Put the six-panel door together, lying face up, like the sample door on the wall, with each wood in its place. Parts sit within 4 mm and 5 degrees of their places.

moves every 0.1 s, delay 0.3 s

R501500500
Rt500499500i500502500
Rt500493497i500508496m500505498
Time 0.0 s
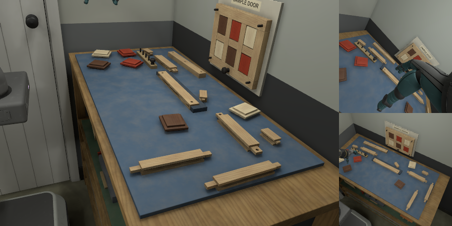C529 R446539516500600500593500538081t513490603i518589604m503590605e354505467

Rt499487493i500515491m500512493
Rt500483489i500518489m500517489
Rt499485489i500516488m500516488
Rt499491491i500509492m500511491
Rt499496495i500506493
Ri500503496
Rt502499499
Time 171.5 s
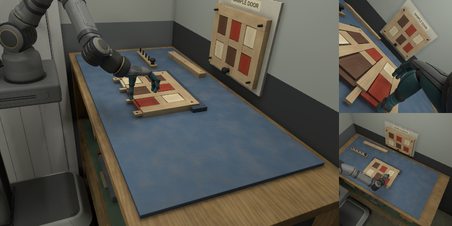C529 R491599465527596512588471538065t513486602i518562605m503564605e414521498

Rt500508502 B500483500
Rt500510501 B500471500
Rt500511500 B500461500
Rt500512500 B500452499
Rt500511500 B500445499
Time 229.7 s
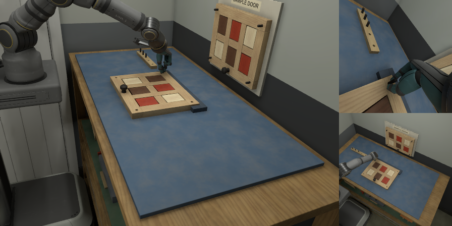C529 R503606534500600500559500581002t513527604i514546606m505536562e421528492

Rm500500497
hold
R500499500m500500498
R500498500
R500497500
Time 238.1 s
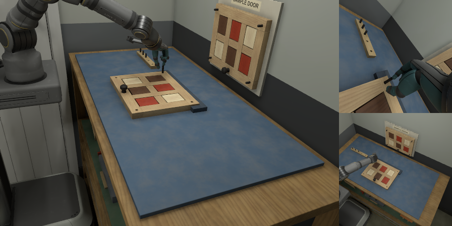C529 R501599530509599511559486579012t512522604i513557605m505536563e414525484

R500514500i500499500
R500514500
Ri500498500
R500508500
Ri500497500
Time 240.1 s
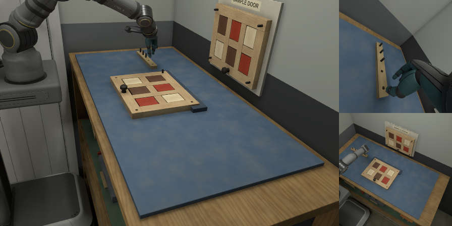C529 R489598563502600505531494595013t512521604i512557605m506536563e419525498

R491513522
R496511510500497500500
hold
hold
hold
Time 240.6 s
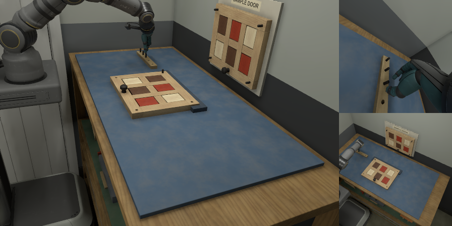C529 R481601583500600500512500599013t512521604i512557605m506536563e423529510

hold
R501508500t500505500i500495500
R501514501
R501514501i501495500
Rt501504500i501495500
R500503499t501504500i501495500
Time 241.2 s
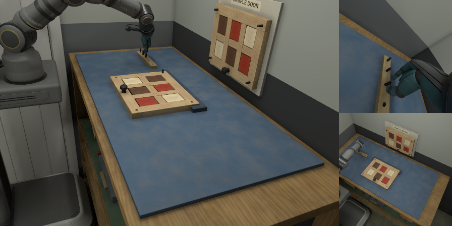C529 R481604584500600500511499599010t512523604i512555605m506536563e424530510

R500501499t500504500i500495500
Rt500504500i500495500
Rt500504500i501495500
Rt500501499i500498499
Rt501504499i501495498m500500498
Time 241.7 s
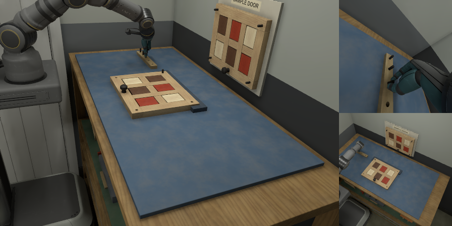C529 R481607584500600500511500599001t513529604i513548606m505536563e425532510

Rm500500497
Rt500506498i501494498
Rm500500497
Rm500500497
R500493500
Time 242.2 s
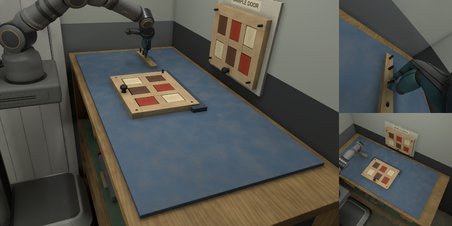C529 R481607584500600500511500599000t513530604i514546605m506536561e425532510

R500481500
R504471492500504500500
R510466479500510500500
R518471461500518500500
R526481444500524500500
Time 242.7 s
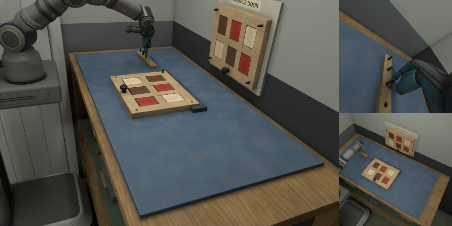C529 R481604584500600500511499599000t512530604i514546605m506536557e425531510

R532491433500529501500
R534497428500532501500
R535499426499533500500
R535500426499533500500
R535500425500533500500
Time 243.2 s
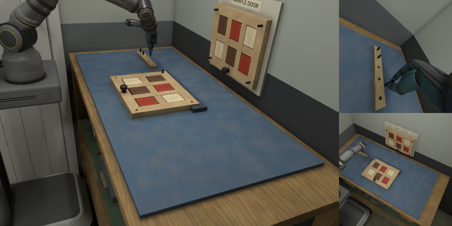C529 R489595566500600501538499593000t512530604i514546605m506536557e418524504

R535500426500533500500
R535500425500534500500t502505499m500501499
R535499426499534500500
R535500426499534500500
R536500426499533500500i501494498m500500499
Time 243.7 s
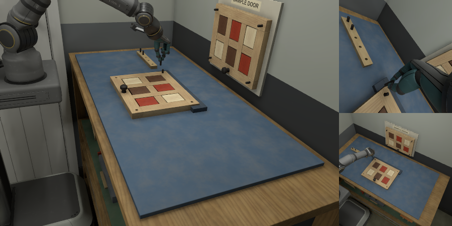C529 R502595536500600501575500566000t512530604i514546605m506536557e414520498

R535500426500533499500
R535500426500533499500t500506498
R535499426500533499500
R535500427499533500500
R533500431499531500500
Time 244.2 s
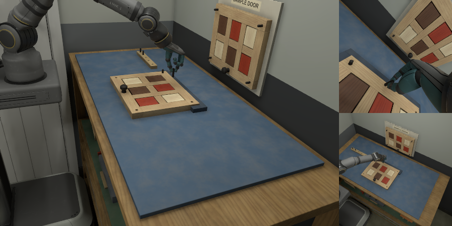C529 R515595506500600501597500526000t514530604i514546605m506537556e416522497

R530500437499529500500
R524503450499523500500
R517508466499516499500
R510510482
R504508492499504499500
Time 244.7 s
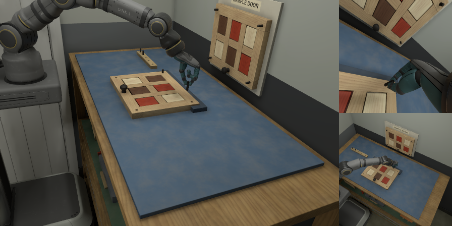C529 R527595478499600501598501482000t513530604i514546605m506537556e425532496

hold
hold
hold
hold
R500503500500500499500
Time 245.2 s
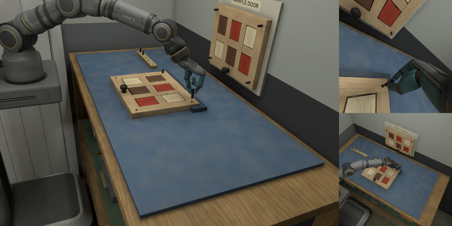C529 R530598471500600500596500472000t513530604i514546605m506537556e429539495

R500506501499500498500
R500508501
R500507501
R500506500
R500506500
R500506500
R500505500
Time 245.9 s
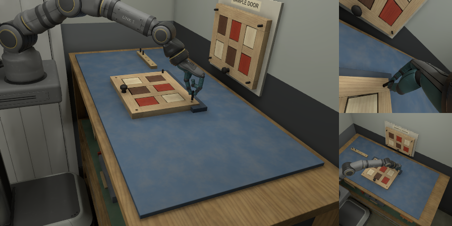C529 R530600471502600499596498472000t513530604i514546605m506537556e429538496

R500503500
hold
hold
R500502500
hold
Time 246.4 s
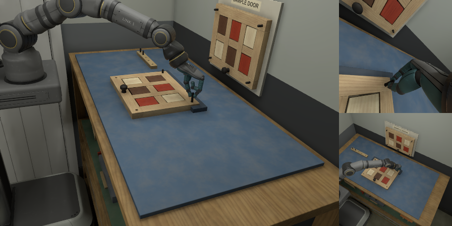C529 R530602471502600499596498472000t513530604i514546605m506537556e429539496

hold
R500502500t500503499i500497499
Rt500499500i500499500
Ri500501500
R500499500t500498500i500502500
R500493500t500498500i500502500
R500488500t500497500i499503500
R500485500t500494500i499508500m500500502
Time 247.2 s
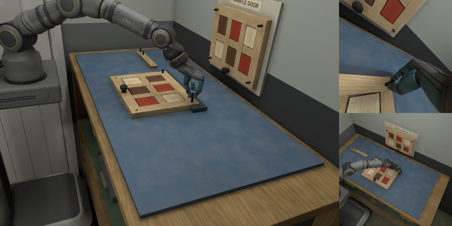C529 R530602471502600499596498472000t513529604i513547606m506537556e429539496

R499486500500500499500t500495500m500499504
R496490501500500496500
R491495503499500493500m500500504
R487498504498500491500m500500502
R487500504498500491500m500500502
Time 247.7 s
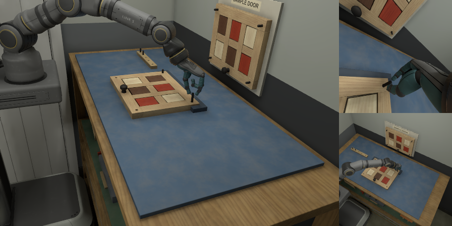C529 R530599471502600499596498472007t512525604i513552606m506537557e429538496

R490500503
hold
hold
hold
hold
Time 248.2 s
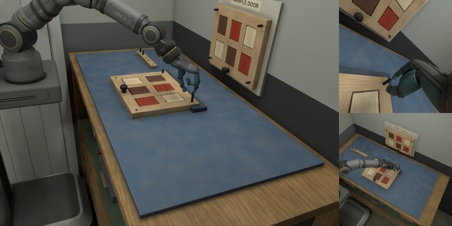C529 R527598472512599497595488472011t512523604i513556606m506536561e423530497

R501500500
R501501501
R501503501
R500504501
R499504500
R499505500
R499507500
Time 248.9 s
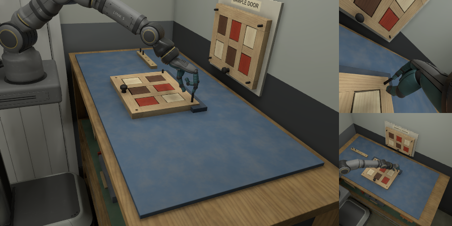C529 R526598472513599497595486472011t512523604i513556606m506536562e423529498

R499510500
R499513500
R500515500
R500516500
R500516500
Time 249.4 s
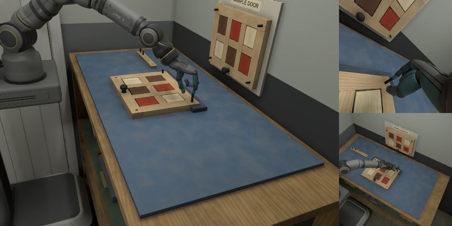C529 R526599472514599496595486472012t512523604i512557606m506536562e423529498

R499513500i500498499
R499510500i501498499
hold
Ri501498500
hold
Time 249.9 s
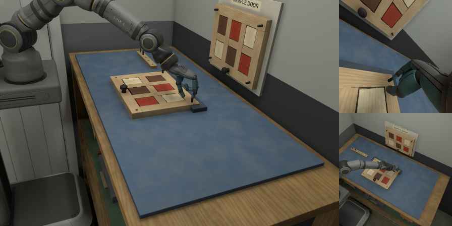C529 R526603472514599496595485472012t512523604i512557605m506536562e424531497

hold
R499493502t500503500
R497483507t500499500i500500501
R489481526500502502500
R479485547500504502500
R471493564500505502500
R468497572500506502500
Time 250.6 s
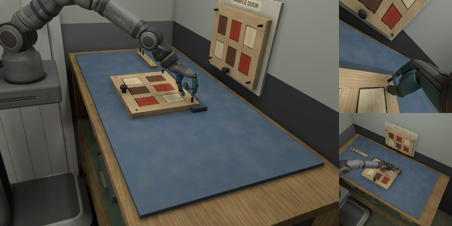C529 R526602473513599497595486472011t513524604i513557605m506536562e423530498

R466499574501507503500
R466499575501507503500
R466499575501507503500
R466500576501506503500
R466500576501506502500e469501541
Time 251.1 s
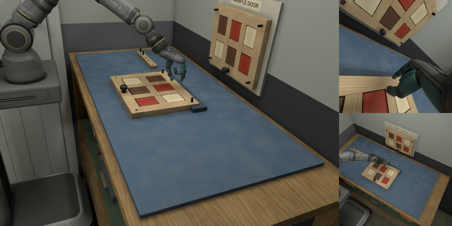C529 R515599499510599496593489465013t512522604i513557606m506536562e415523517

R466500576501506502500
R466500576501506502500
R466500576501506503500
R466500576501506503500
R466500575501507503500
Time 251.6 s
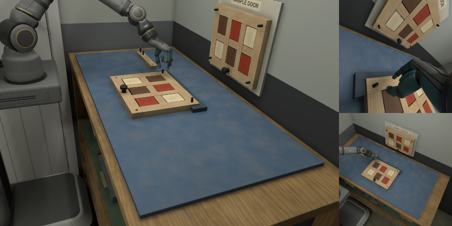C529 R502599530507600497590493457013t512522604i513557606m506536562e404522536

R466500575501507503500
R466501575501506502500
R466501575501506502500
R466501574501506502500
R469502568501506503500
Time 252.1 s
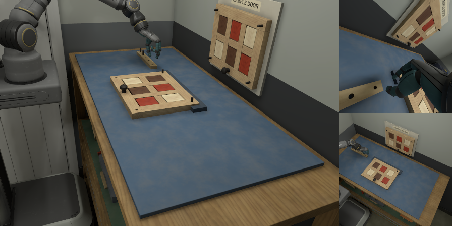C529 R490598560503600498586496448013t512522604i513557606m506536562e395526548

R473504559501505502500
R481509541501503502500
R489513524501502501500
R495512511
hold
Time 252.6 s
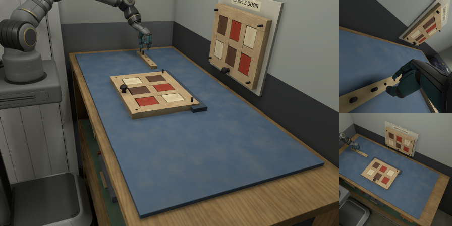C529 R479599586501600499582499442013t512522604i513557606m506536562e392535557

hold
hold
hold
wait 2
R501499498
hold
